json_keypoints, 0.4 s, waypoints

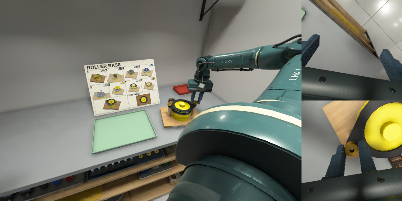R 268 -627 115, 0 0 -100, 81 59 0, 24. L 443 98 324, 0 0 -100, 0 100 0, 110. Base. Head -48 35. Camera 89 -65 495, 55 -61 -57, -74 -67 0
{"right": {"points": [267.9, -626.6, 235.0, 249.8, -639.7, 115.0, 285.2, -613.8, 114.9]}, "left": {"points": [442.6, 98.4, 443.6, 442.6, 163.4, 323.6, 442.6, 33.4, 323.6]}, "base": [0.0, 0.0, 0.000], "head": [-0.835, 0.609]}

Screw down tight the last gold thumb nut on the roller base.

{"right": {"points": [267.3, -626.0, 235.0, 257.4, -629.2, 115.0, 276.4, -622.8, 114.9]}, "left": {"points": [442.5, 98.5, 443.7, 442.5, 163.5, 323.7, 442.5, 33.5, 323.7]}, "base": [-0.2, 0.0, 0.000]}
